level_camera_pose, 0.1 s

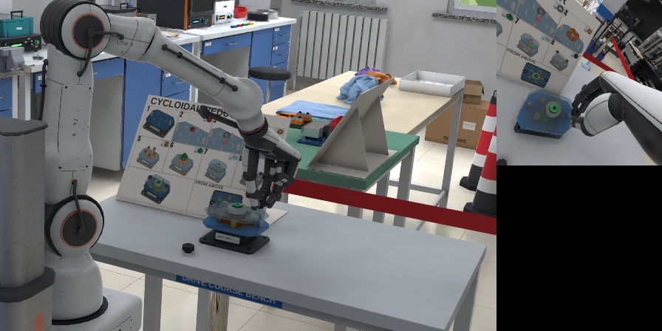R 74 597 1826, -1 100 -1, 63 1 78, 18, tips 22 47 176, 34 87 178, 9 85 177, -14 61 80, -31 59 73. Base. Camera 1565, 2 27 96, 100 -7 0
R519649706499600499563501578018t500500500i500500500m500500500r500500500l500500500 B500500500

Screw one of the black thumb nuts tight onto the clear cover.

R519652706499600500562501579003t502518495i498490497m500493497l501500500
